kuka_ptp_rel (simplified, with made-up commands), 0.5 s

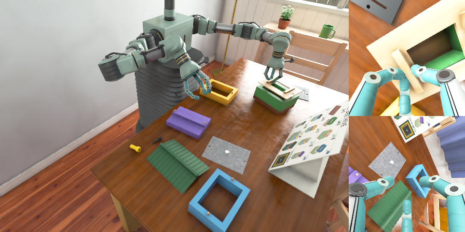R joints 107 70 -85 135 -149 101 -84, 504 -326 278, 76 -7 -64, 28 -87 42, 50, tips 0 -33 146, 28 17 146, -28 17 146. L joints 89 30 -77 66 -143 121 -23, 640 247 136, 10 5 -99, 95 -29 8, 8, tips 0 16 146, 6 -8 143, -6 -8 143. Torso joints 258. Base. Camera 865 -974 807, -46 58 -68, 77 64 3

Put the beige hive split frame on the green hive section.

R: GRIP(50.1)
L: PTP_REL {A1 -1.30, A2 0.38, A3 0.58, A4 0.62, A5 -0.01, A6 -1.11, A7 0.84}
L: GRIP(0.0)
